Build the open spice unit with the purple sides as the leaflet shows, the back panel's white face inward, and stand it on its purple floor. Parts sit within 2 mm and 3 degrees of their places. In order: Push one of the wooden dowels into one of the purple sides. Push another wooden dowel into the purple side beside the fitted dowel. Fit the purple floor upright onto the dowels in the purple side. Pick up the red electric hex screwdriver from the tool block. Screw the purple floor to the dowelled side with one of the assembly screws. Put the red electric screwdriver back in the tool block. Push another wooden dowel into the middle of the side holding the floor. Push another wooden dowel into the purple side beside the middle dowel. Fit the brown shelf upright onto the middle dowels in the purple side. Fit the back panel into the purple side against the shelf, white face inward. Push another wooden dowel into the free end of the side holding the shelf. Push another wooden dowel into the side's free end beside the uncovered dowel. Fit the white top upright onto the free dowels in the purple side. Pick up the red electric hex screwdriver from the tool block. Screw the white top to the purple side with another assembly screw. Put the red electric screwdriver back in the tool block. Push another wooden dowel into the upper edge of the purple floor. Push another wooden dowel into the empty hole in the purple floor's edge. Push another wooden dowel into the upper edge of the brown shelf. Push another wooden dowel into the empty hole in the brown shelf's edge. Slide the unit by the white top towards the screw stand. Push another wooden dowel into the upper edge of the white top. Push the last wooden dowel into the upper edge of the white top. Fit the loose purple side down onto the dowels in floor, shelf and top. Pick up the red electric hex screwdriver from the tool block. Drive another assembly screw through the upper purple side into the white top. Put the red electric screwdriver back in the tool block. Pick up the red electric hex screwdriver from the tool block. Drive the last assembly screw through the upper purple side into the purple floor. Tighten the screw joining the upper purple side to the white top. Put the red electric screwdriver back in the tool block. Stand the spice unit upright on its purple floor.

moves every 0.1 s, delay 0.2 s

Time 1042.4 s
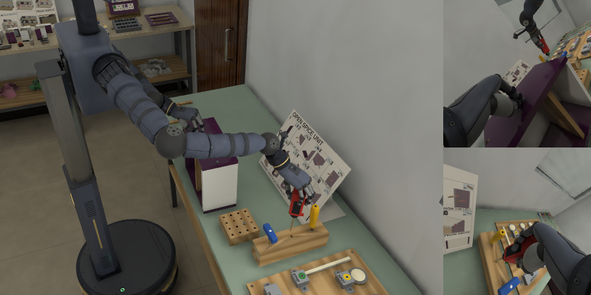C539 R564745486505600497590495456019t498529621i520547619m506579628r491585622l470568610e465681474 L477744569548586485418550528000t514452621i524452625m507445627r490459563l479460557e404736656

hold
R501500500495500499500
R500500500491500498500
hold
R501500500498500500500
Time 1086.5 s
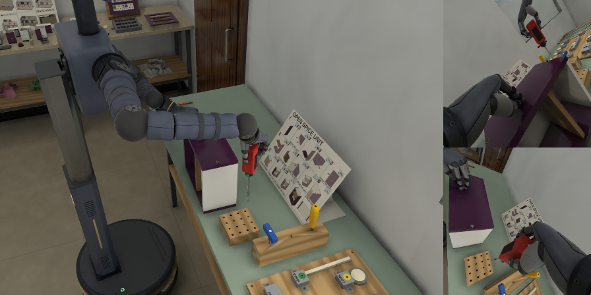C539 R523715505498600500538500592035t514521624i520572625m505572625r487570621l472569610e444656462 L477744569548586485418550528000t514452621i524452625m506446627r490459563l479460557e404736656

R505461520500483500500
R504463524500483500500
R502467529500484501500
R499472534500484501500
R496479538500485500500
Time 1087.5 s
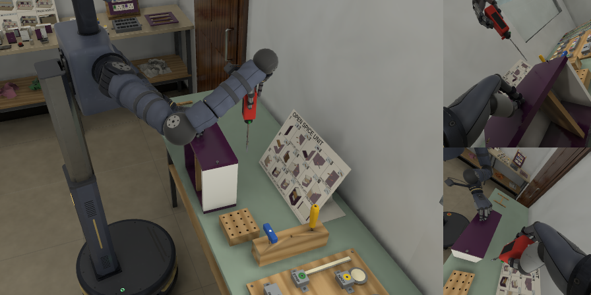C539 R522683534498600499483501599035t514521624i520572625m505572625r488570621l472569610e473672480 L477744569548586485418550528000t514452621i524452625m506446627r490459563l479460557e404736656

R491496544500490500500
R490496544501490500500
R491496544501489500500
R491496543500489501500
R491496543500490501500
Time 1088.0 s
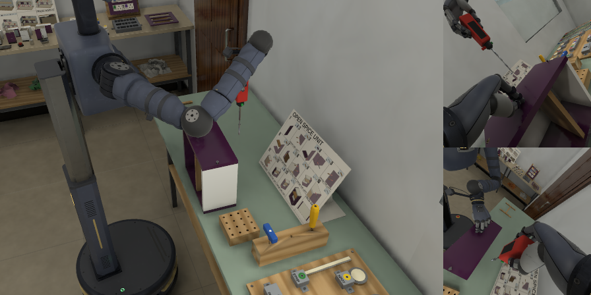C539 R515680560498600498462501592035t514521624i520572625m505572625r488570621l472569610e484675493 L477744569548586485418550528000t514452621i524452625m506446627r490459563l479460557e404736656

R490497543501490500500
R489497542501490500500e513495531
R487497539500490500500e511489528
R482498533500490500500e508492523
R476500527501490500500e505498517
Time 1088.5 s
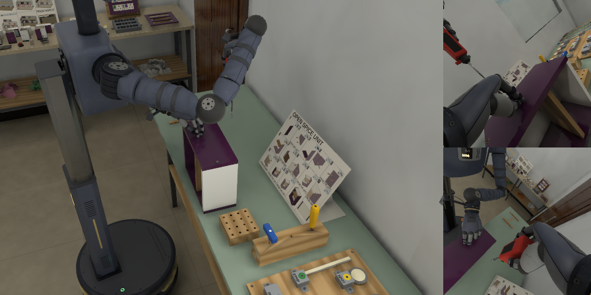C539 R508679583498600498444501583035t514521624i520572625m505572625r488570621l472569610e493675512 L477744569548586485418550528000t514452621i524452625m506446627r490459563l479460557e404736656

R472502517501492500500
R470503509500493500500
R470503502500494500500t504539485m499487495r500496500
R471504499500495500500
R472505497500496500500
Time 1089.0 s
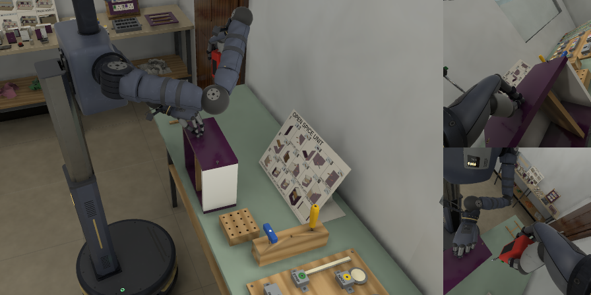C539 R494679596499600497431501573035t514521624i520572625m505572625r488570621l472569610e495674520 L477744569548586485418550528000t514452621i524452625m506446627r490459563l479460557e404736656

R472505496500496501500r501494499
R473506496500496501500
R476508497500497500500
R486513498500498500500
R496515499
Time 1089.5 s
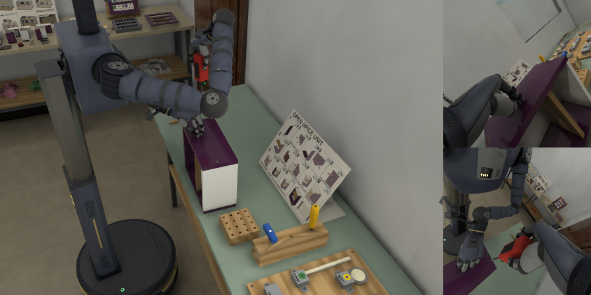C539 R478682595500600497425502567035t516521624i520572625m503572625r487569622l472569610e494676517 L477744569548586485418550528000t514452621i524452625m506446627r490459563l479460557e404736656

R502510500e498502494
R503504500
hold
Rt501540485
hold
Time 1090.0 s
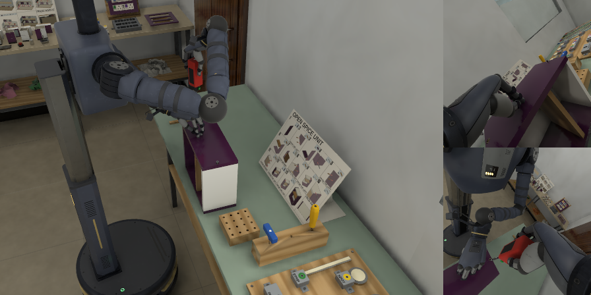C539 R474687594500600497424502565035t516521624i520572625m503572625r487569622l472569610e493678515 L477744569548586485418550528000t514452621i524452625m506446627r490459563l479460557e404736656

hold
hold
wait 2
R501501500t501538486i501478493m501488496
R499504500
R500505500t501536487i500479494m501489496
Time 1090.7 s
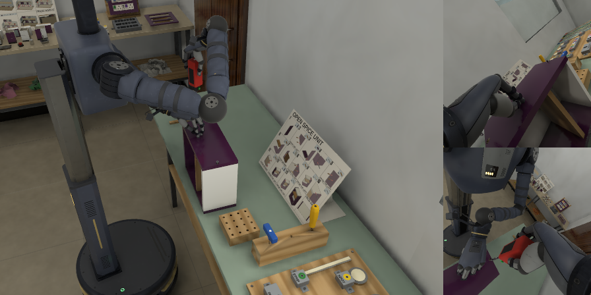C539 R473687594500600497424502565035t515521624i520572625m503572625r487569622l472569610e493678515 L477744569548586485418550528000t514452621i524452625m506446627r490459563l479460557e404736656

R501505500
R502505500t501535488i499480494
R502504499
R503503499
R502503500
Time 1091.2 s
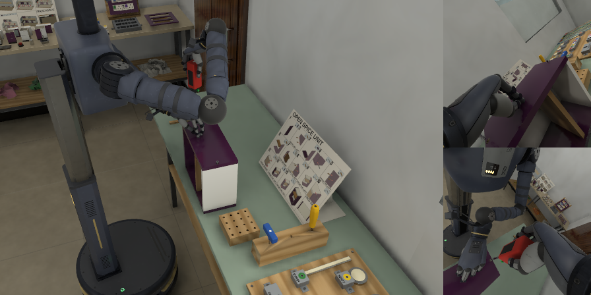C539 R473690595500600497424502565036t514521624i521572625m504572625r487570622l472569610e493680515 L477744569548586485418550528000t514452621i524452625m506446627r490459563l479460557e404736656

R502503500i499481495
R502503500
R502504499t502534489
R502504499
hold
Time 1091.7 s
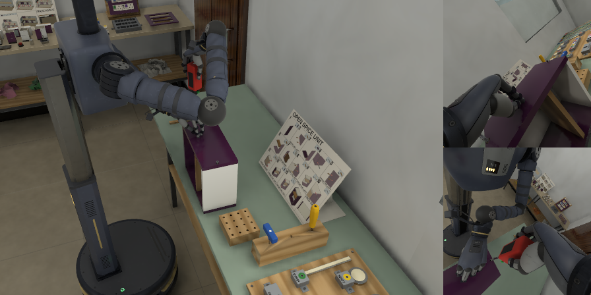C539 R473691595500600497424502565036t514521624i522572625m504572625r487570622l472569610e493681514 L477744569548586485418550528000t514452621i524452625m506446627r490459563l479460557e404736656

R502500500
hold
hold
R502501499
R502503498
R502504498
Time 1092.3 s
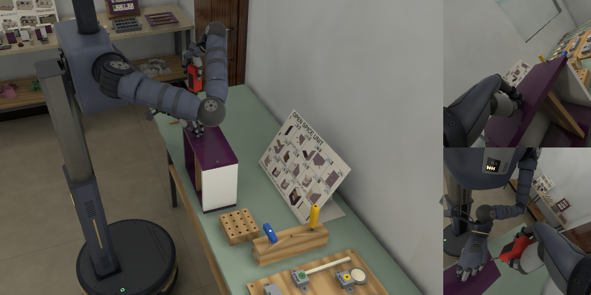C539 R473693595500600497424502565036t514521624i522571625m504572625r487570622l472569610e493681514 L477744569548586485418550528000t514452621i524452625m506446627r490459563l479460557e404736656

R502504499
R502504500
R502504500
hold
hold
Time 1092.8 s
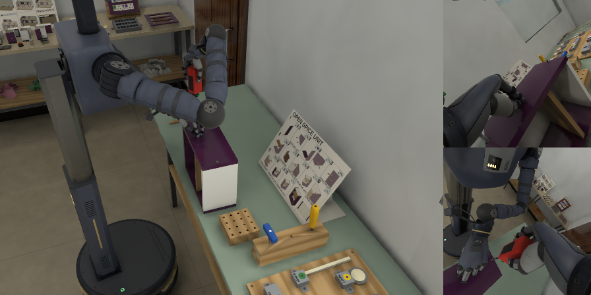C539 R473695594500600497424502565036t514521624i522571625m504572625r487570622l472569610e492682513 L477744569548586485418550528000t514452621i524452625m506446627r490459563l479460557e404736656

hold
R502502498500500501500t505547479i499474491m501486495r501493498
R503504496500501502500t505550477i499472490m501485495r501492498
R502504497t506552475i498469489m501482494l500498500
R502503498m500482494l500497500
R502504499
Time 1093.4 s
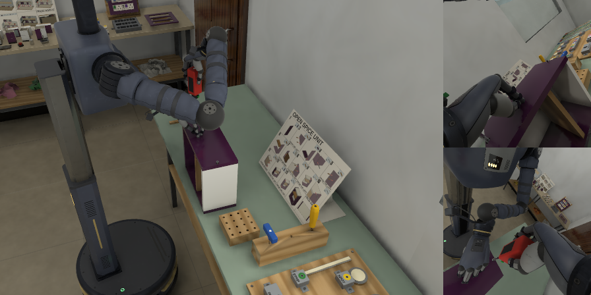C539 R473696593498600497425501566035t514521624i522571625m505572625r487569622l472569610e492683512 L477744569548586485418550528000t514452621i524452625m506446627r490459563l479460557e404736656

R503505499
R503506500499500501500t506553474
hold
R503506499
R503506499
